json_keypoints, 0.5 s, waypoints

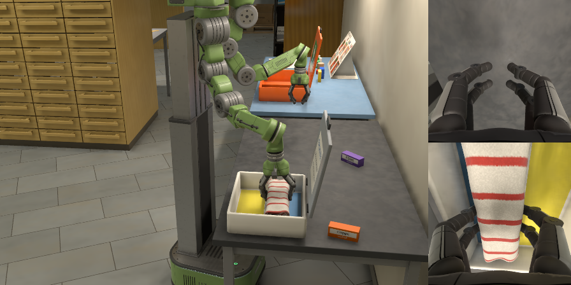R 434 -471 75, 8 2 -100, -97 -21 -8, 67, tips 18 -43 147, 18 40 146, -18 40 146, -18 -42 147. L 326 367 160, 0 0 -100, 99 17 0, 25, tips 18 21 146, 18 -21 147, -18 -21 147, -18 21 147. Base. Camera 790 -1925 939, -35 85 -40, 93 37 -3
{"right": {"points": [424.6, -473.4, 194.6, 476.3, -461.7, 78.5, 392.0, -480.2, 71.4], "thumb": [18.4, -42.6, 146.6], "index": [18.4, 40.0, 146.4], "middle": [-18.4, 39.7, 146.3], "ring": [-18.4, -42.2, 146.7]}, "left": {"points": [325.6, 367.0, 280.4, 347.9, 370.9, 160.4, 303.1, 363.2, 160.4], "thumb": [18.3, 20.6, 146.4], "index": [18.4, -20.9, 146.6], "middle": [-18.4, -20.8, 146.8], "ring": [-18.4, 20.6, 146.6]}, "base": [0.0, 0.0, 0.000]}

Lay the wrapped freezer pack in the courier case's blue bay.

{"right": {"points": [450.8, -466.8, 155.4, 496.0, -456.9, 39.0, 426.1, -472.3, 32.7], "thumb": [18.4, -19.6, 142.6], "index": [18.4, 6.7, 137.8], "middle": [-18.4, 6.4, 137.6], "ring": [-18.4, -8.1, 138.8]}, "left": {"points": [325.3, 367.6, 280.3, 347.6, 371.3, 160.3, 302.7, 363.6, 160.3], "thumb": [18.3, 20.9, 146.6], "index": [18.4, -21.8, 146.7], "middle": [-18.4, -20.7, 146.9], "ring": [-18.4, 20.8, 146.8]}}
